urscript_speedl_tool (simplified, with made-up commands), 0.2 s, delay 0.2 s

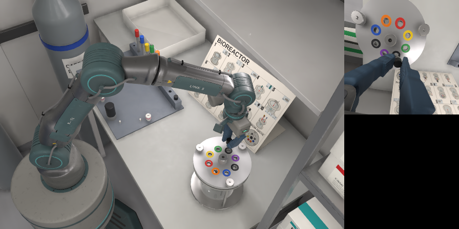R 187 980 638, -1 100 0, -46 -1 89, 17. Base. Camera 1223, 0 80 60, 100 0 0

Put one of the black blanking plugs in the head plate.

speedl(in_tool([0.002, 0.002, -0.002, 0.00, 0.00, 0.00]), a=5)
rq_move(230)
set_base([0.000, 0.000, 0.00])
